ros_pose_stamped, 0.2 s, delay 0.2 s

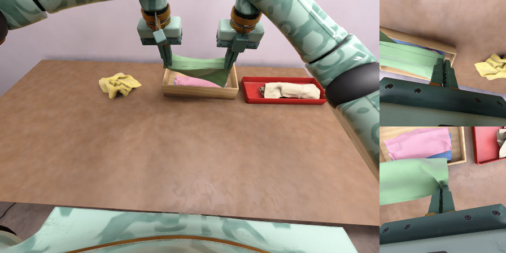R 596 -99 210, 17 3 -99, 2 -100 -3, 3. L 599 104 211, 16 -4 -99, 0 100 -5, 4. Base. Camera 169 4 480, 54 3 -84, 6 -100 0
right_pose: {position: {x: 0.5963, y: -0.0991, z: 0.2103}, orientation: {x: -0.996, y: -0.006, z: -0.083, w: 0.016}}
right_gripper: {position: 0.0034}
left_pose: {position: {x: 0.5985, y: 0.1041, z: 0.2110}, orientation: {x: -0.001, y: 0.996, z: -0.023, w: 0.081}}
left_gripper: {position: 0.0043}
base: {forward: 0.0000, left: 0.0000, turn_left: 0.000}

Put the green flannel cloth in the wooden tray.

right_pose: {position: {x: 0.6238, y: -0.1085, z: 0.2093}, orientation: {x: -0.995, y: 0.005, z: -0.103, w: 0.004}}
right_gripper: {position: 0.0036}
left_pose: {position: {x: 0.6266, y: 0.0962, z: 0.2092}, orientation: {x: 0.001, y: 0.995, z: -0.017, w: 0.100}}
base: {forward: 0.0000, left: -0.0003, turn_left: 0.000}
